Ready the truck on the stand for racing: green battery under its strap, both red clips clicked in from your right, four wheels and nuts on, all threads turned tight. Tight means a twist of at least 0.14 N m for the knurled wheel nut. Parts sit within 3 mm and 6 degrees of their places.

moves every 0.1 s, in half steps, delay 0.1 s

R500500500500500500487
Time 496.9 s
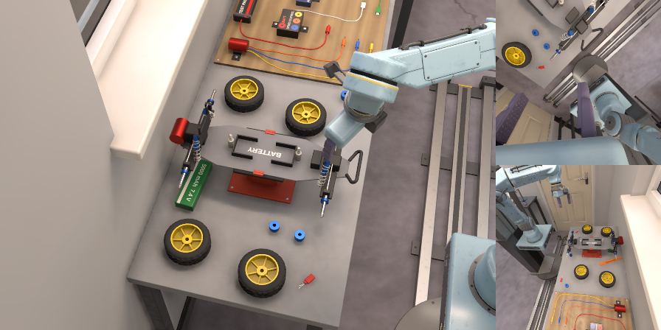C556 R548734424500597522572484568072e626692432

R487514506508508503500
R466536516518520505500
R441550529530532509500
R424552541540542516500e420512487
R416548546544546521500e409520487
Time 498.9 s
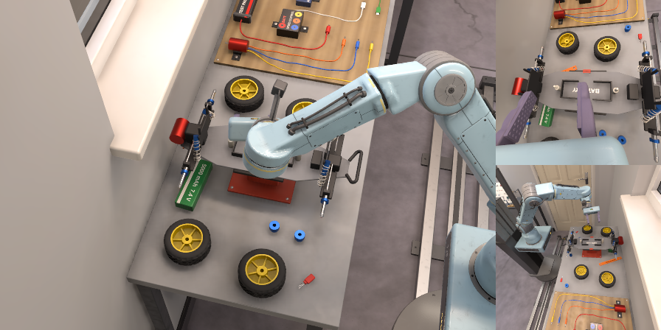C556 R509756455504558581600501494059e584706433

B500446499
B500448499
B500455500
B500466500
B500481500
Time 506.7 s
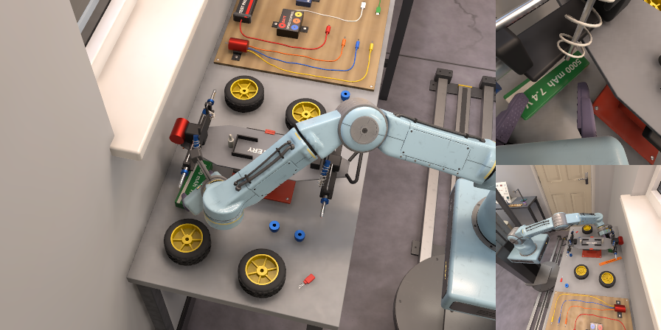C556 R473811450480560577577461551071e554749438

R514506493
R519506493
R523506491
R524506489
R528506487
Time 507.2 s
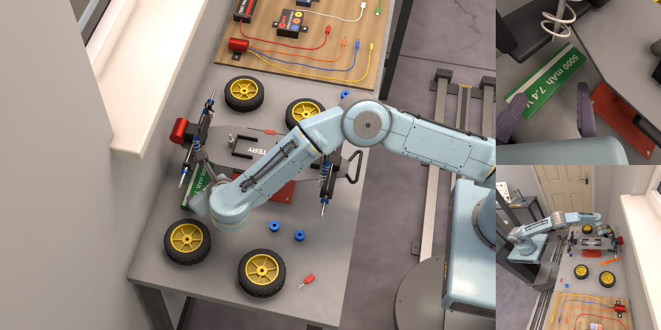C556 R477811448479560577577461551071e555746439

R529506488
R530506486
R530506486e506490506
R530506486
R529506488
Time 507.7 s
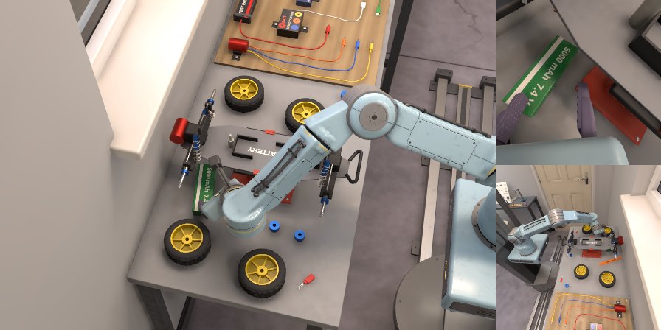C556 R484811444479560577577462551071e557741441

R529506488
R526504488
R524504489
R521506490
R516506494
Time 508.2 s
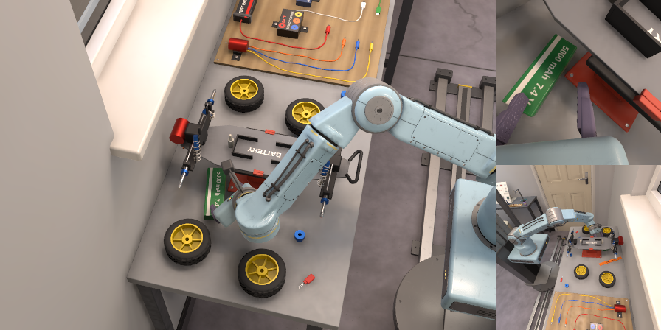C556 R492811441479560577577461551071e559737441

R512506496
hold
R504504498
R502496501
R503488499e502496501
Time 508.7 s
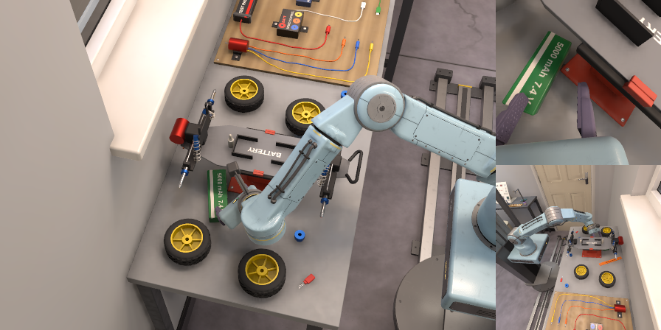C556 R493811440479561577577461551072e560736441

R500488500
R500494500
hold
hold
R490498501488512507487
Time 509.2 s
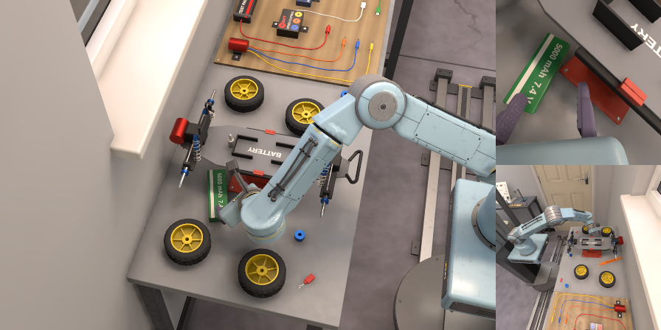C556 R494809440480561577576460551072e560735442

R483498501474524514500
R481500500464536520500
R481500497460544522500e497528531
R481498497460548522500e495532530
R479498499462550518500e495532523
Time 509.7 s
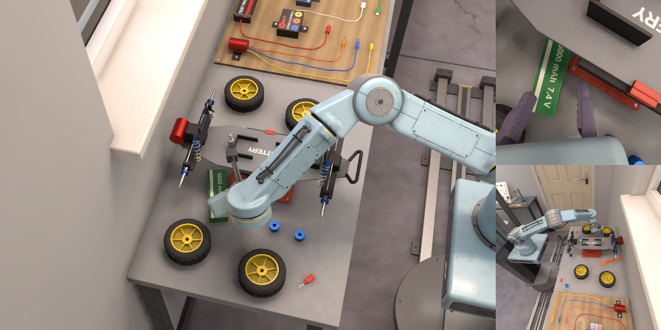C556 R490809440488575565591482537059e560739447

R482498498468544513500
R483498496473536509500
R489498498485520505500
R496500500496506502500
hold
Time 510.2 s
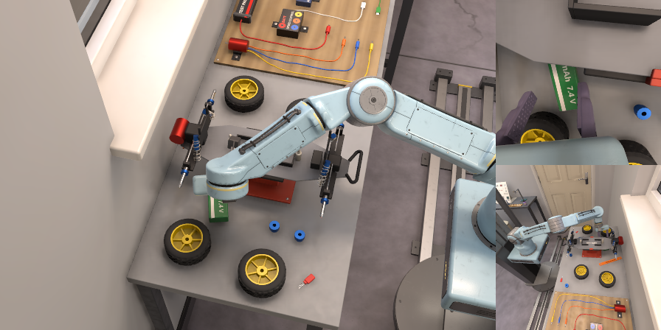C556 R485808439499589545600499505059e558746450

hold
R502532501
R503560499
R500556500e492536509
R500534500
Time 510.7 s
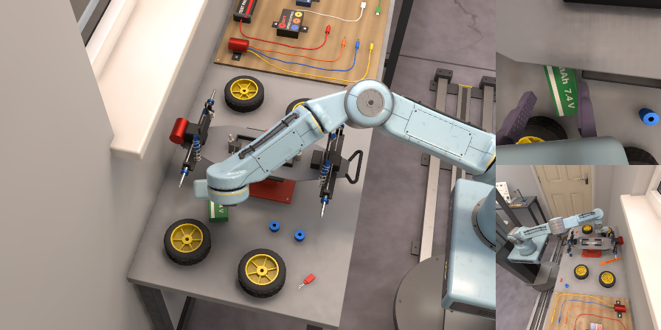C556 R485815439499589545600499504059e557749451

R500526500
R500524500500500500477
R496512500
R491504499
hold
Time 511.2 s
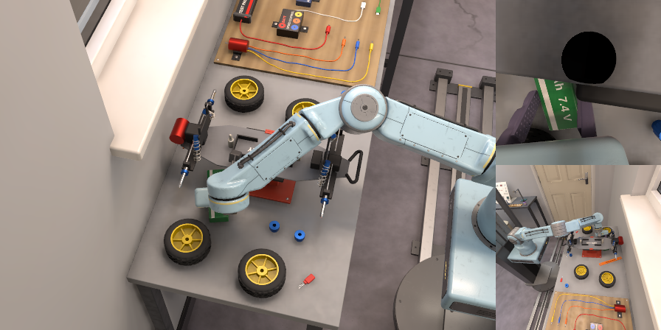C556 R485821439498589545600500505049e556754451

hold
R499490502
R499478497500498500500
R507464481496480500500
R518458461492460497500e522462526
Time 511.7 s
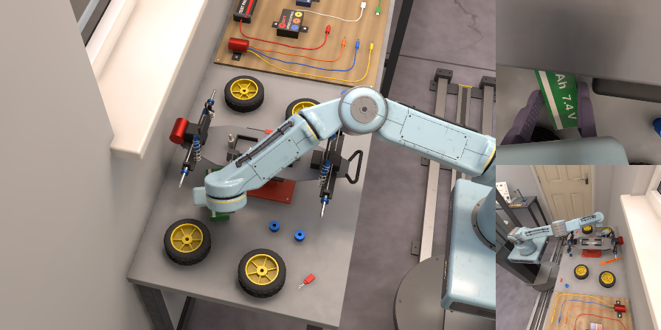C556 R484820439499590545600499505047e556753450

R532444449492444497500e531450537
R545432445492436497500e541442543
R553418462494430498500
R551414487494430501500
R549408520498432503500e580436572
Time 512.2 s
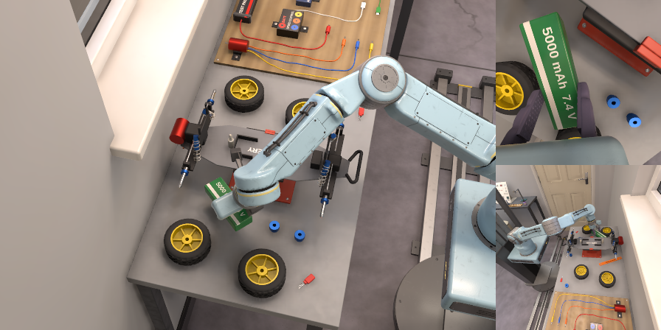C556 R495801427478593531580499560047e570735464

R547406549501436506500e591446580
R541414574503442507500e597458581
R537426590505448508500e599470580
R535448605505458508500e594488579
R533474611504468505500e587506575
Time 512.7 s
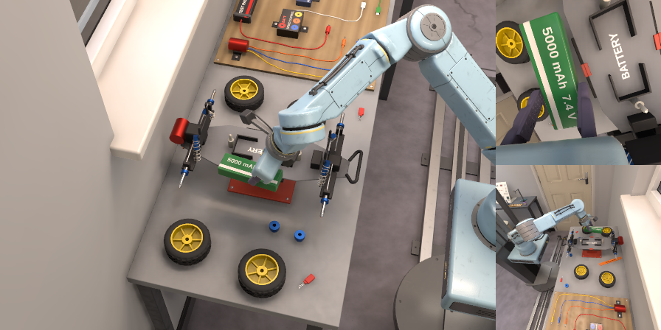C556 R505781441462591516540501592047e590725481

R527512591501484503500
R521538563
R512530529502500501500
R505510510
hold
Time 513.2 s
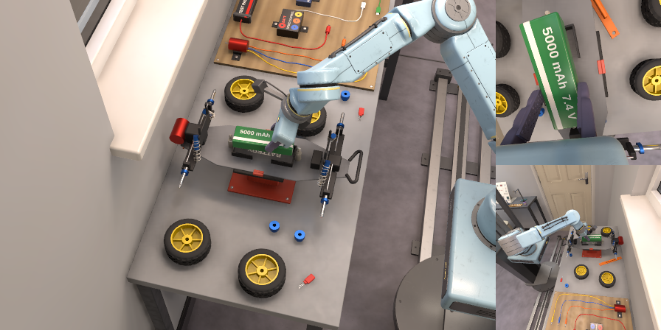C556 R512783461457590512526500597047e605729494

hold
R500500500500500496500
R501504498506502487500
R498506499509502482500
R499504497510502480500
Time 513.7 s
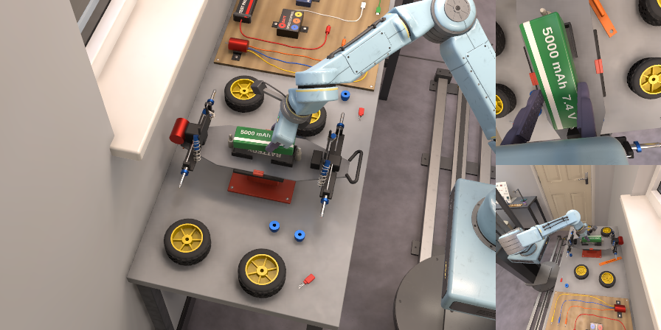C556 R512784461462591514526497596047e603728492

R500506500507502485500
R500506500503500492500
R502506501
R501506498
R498506499
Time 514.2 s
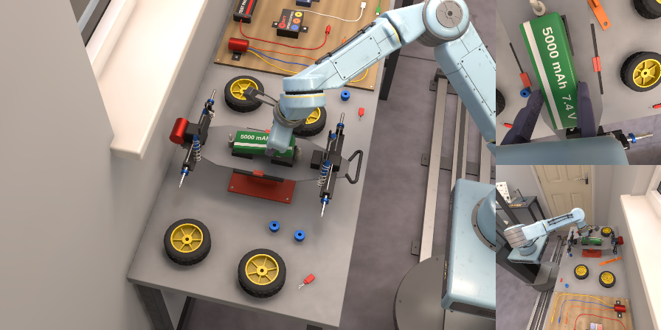C556 R512786461473594519526489596047e598725487

R494502501e495510504
R494500501500500504500
R497504501501500510500
R500506500503500514500
R501508498502500511500
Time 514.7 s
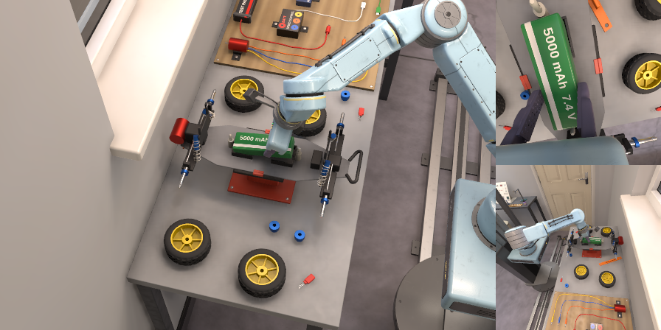C556 R511788461470593519527489596047e598727489

R499504494
R497502493498498503500
R498504496491498503500
R500508500482498505500
R500508500479498503500
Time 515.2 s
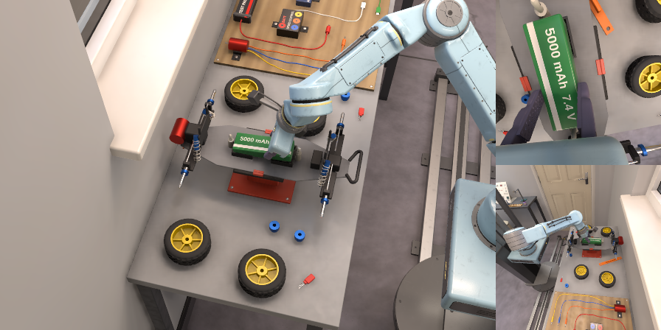C556 R512789461465592519528491596047e599728490

R500508500
R500508500496498500500
R500510500
R499512502e496514507
R499514502
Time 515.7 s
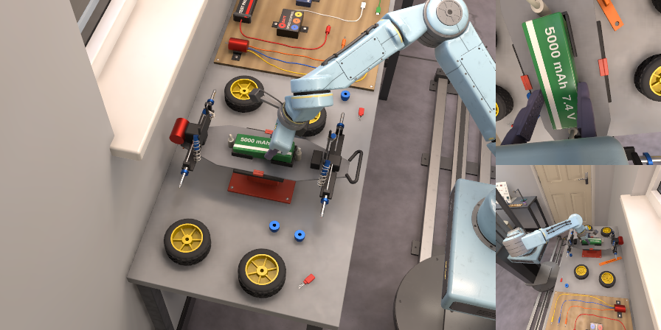C556 R512791461463592510527501596047e601732494

R499518502
R499520502
R499522502
R499500502500500500500
R499500502499500497500
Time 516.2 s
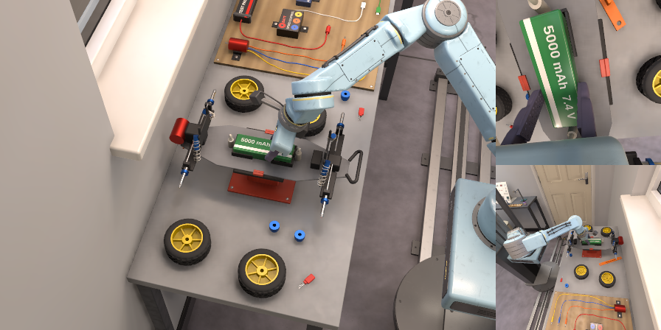C556 R512793461462592509527501596047e601734496

hold
hold
hold
hold
R499500502498500499513
R499502502
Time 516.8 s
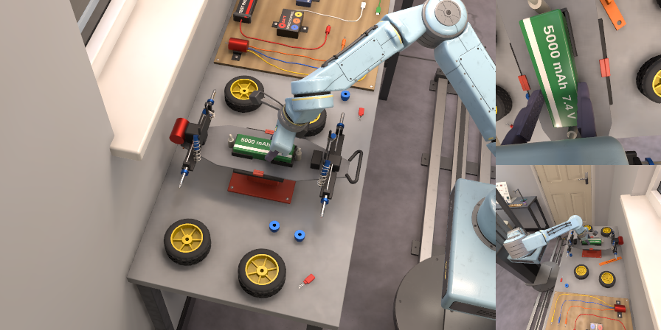C556 R512793461463592509527502596047e601734495

R502502504
R503498507500500500500
R501484506
R501470503
R501462498
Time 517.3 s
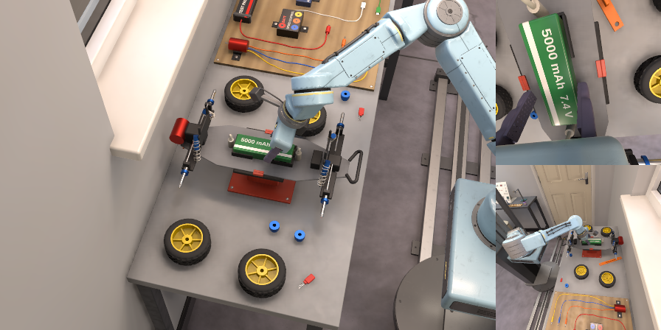C556 R512791462463592508527502596060e602733496

R500462500e506484494
R500462500e506486494
R500464500e505484492
R500478500
R500494500
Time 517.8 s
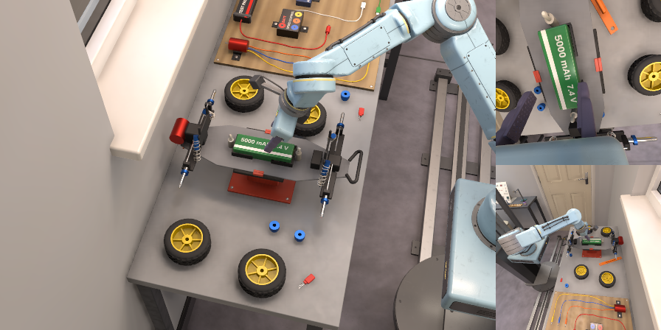C556 R512781462463592508527502596060e604728494

hold
hold
R498482525493518500464
R496464547483538501500
R496458554474552500500e510498506
R494462551472562499500e506502506
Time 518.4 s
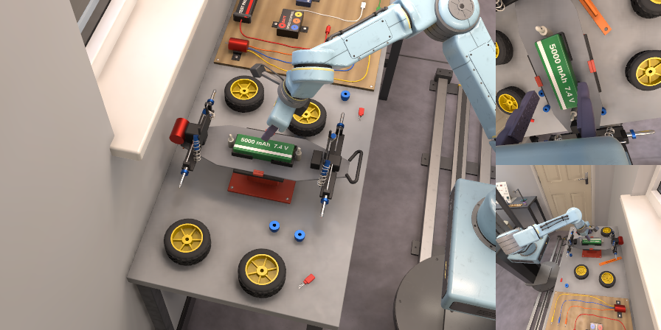C556 R512777467464593508539508592050e606727494

R494472546471566498500e499502502
R493482536472566499500e496504500
R492494531473566497500e493508500
R491504525473566497500e488510500
R489514521473568497500e487514501
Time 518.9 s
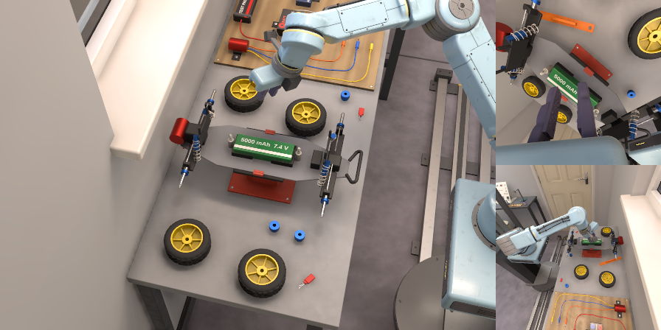C556 R510770478469595503584526548024e605728494

R488522519474566495500e483520504
R486532515475566494500e481526504
R484540514477566495500e481530504
R484550511477568495500e478534505
R483558508478568493500e475538505
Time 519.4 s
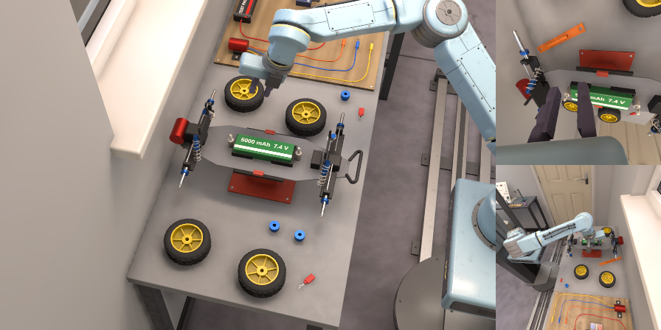C556 R507777483473596499595526483024e601734495

R479570508478566493500e472546506
R477580507478568493500e468554506
R472588506479568491500e466560502
R471596508480568490500e462566500
R471592508484558492500e466562497
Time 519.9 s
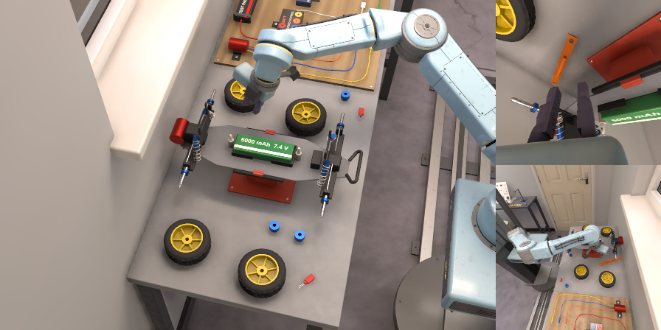C556 R501797485478597494565510425024e593747496

R476578508487546494500e474554495
R485546505493526496500
hold
R501498498
R500500500502500501500
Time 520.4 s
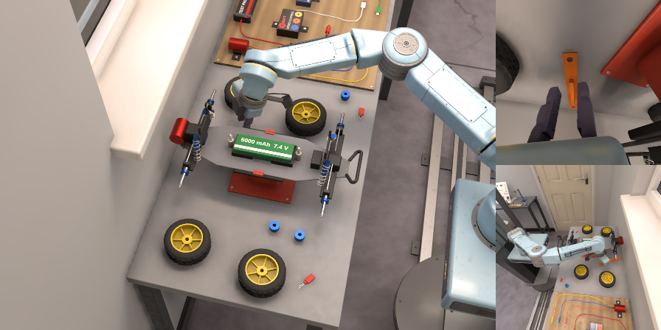C556 R496813486482598492536499407024e586758495

R500500500
hold
R496502500
R478522498
R462542492
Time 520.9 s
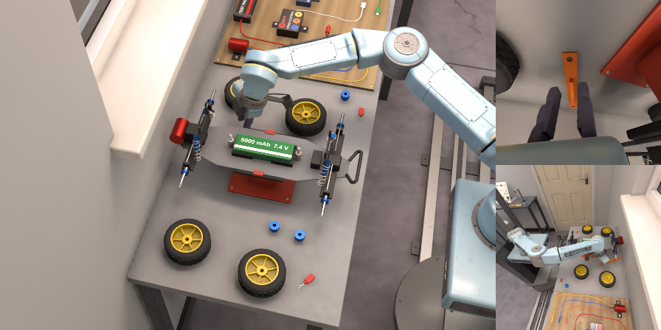C556 R496813486481598493536500407024e586758495

R462542492
R472528496
R478522498499500502500
R478522498497500501476
R485514505500500500500
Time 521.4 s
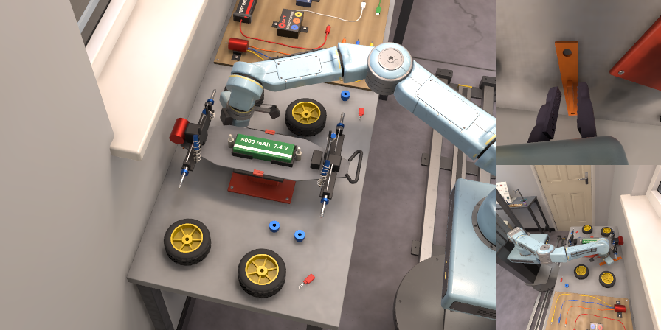C556 R487822485481598492536500407024e578765489

R491504511
hold
hold
hold
hold
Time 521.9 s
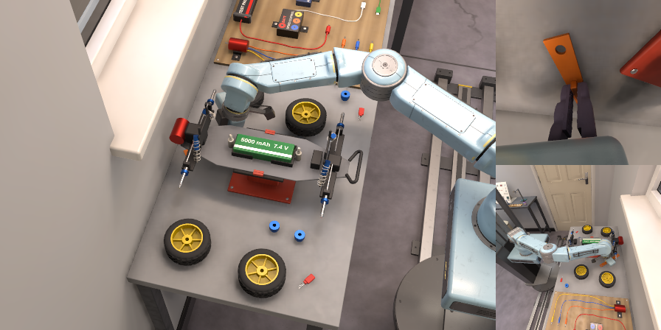C556 R485824486481598492536500407007e576767487

hold
hold
R512486503
R527472506e524484525
R534466505
R534466505
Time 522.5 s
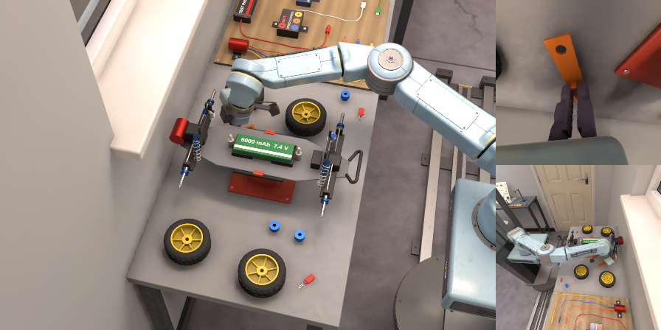C556 R489820487481598492536500407007e578765490

R546458506498506499500
R559450507498516499500
R578440507501528498500e576448541
R590430501501540498500e582442538
R585418483499546497500e576432522
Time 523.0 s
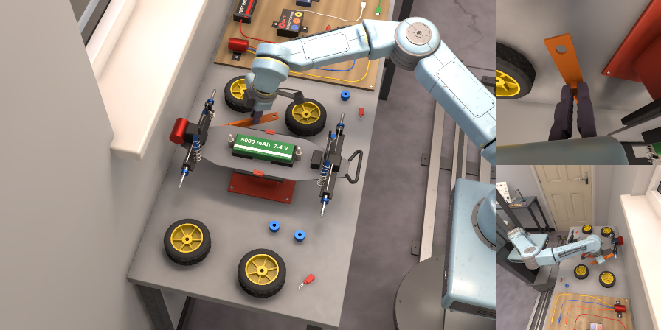C556 R505807489480598496521500402007e593754499

R567410462498546499500e556424502
R542412439500540500500e529430485
R523420420500534500500e503440473
R502440401498526499500e477452462
R487456390498520499500e460462455
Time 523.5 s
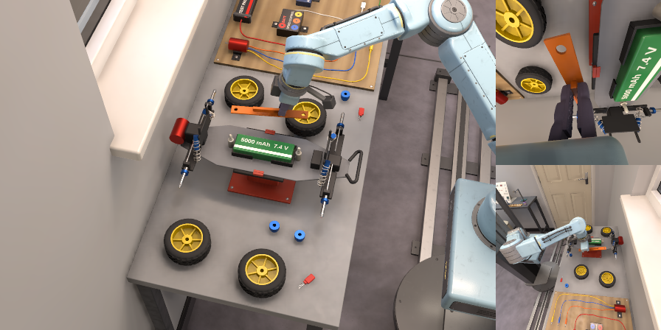C556 R518784474480598503484500401007e606736499

R481478400500514500500e453478458
R481492419500510500500e456490465
R486500451
hold
R499500502499500502500
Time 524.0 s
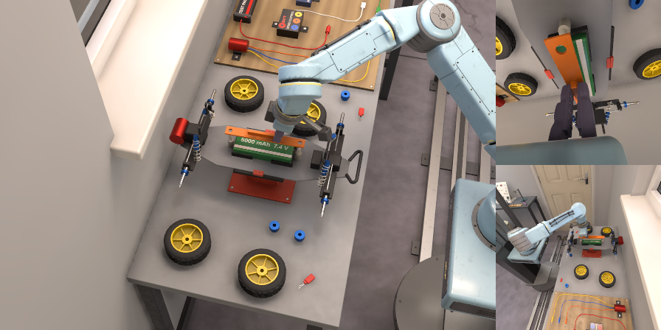C556 R514780453481598505474500403007e595730489

hold
hold
R500504500
R500508500
R500510500502500501500
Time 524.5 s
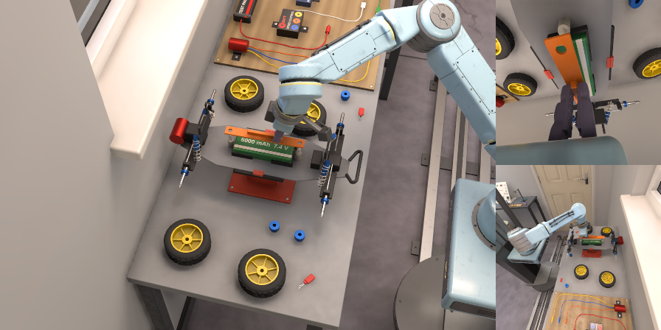C556 R513781454480598505474499403007e595731490

R500508500
R499508502
R499510502
R500510500
R501510498
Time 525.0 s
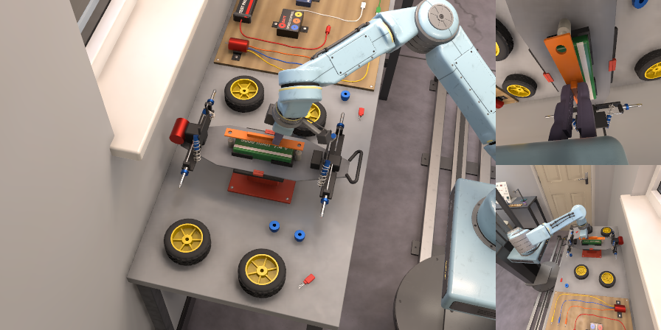C556 R513783454480598505474500404007e595732490

R500510500
R500510500
R500508500
R500510500
R500510500
